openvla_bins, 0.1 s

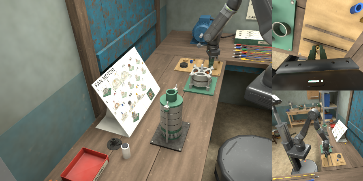R 495 -167 1407, 9 83 56, 2 -56 83, 13. Base. Camera 726, -9 -83 -56

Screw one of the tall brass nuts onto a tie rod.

126 123 118 127 119 122 0 128 128 128
